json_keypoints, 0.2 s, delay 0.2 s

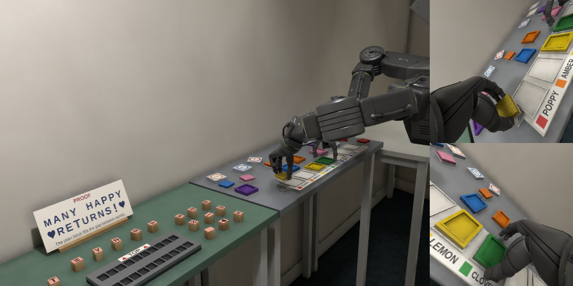R 437 -8 37, 0 -1 -100, 100 0 0, 67, tips 13 0 105, 20 79 106, 5 80 105, -8 34 50, -18 34 44. L 445 280 56, 0 1 -100, -94 35 1, 37, tips 13 -14 104, 20 -64 106, 5 -64 105, -8 -34 48, -18 -34 44. Base. Camera -230 1364 555, 64 -71 -29, -75 -66 -5
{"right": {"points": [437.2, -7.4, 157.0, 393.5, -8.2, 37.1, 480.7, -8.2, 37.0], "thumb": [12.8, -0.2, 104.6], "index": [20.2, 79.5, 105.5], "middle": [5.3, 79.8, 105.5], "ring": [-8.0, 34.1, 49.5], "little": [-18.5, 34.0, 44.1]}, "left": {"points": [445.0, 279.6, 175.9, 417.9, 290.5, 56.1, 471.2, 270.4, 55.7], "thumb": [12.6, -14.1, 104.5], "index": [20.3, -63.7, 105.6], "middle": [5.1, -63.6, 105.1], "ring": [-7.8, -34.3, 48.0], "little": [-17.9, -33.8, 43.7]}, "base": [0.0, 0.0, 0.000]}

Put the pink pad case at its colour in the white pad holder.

{"right": {"points": [479.0, -64.0, 170.7, 434.8, -62.9, 50.7, 523.1, -65.6, 50.7], "thumb": [12.8, -0.9, 104.5], "middle": [5.3, 79.6, 105.5], "ring": [-8.0, 34.2, 54.1], "little": [-17.5, 33.0, 49.0]}, "left": {"points": [440.5, 179.3, 177.5, 420.0, 182.8, 57.4, 461.2, 173.9, 57.5], "thumb": [13.8, -32.1, 101.0], "index": [18.8, -54.2, 103.4], "middle": [4.5, -54.0, 102.1], "ring": [-8.8, -35.3, 47.0], "little": [-17.9, -34.7, 42.7]}, "base": [0.1, 0.0, 0.000]}
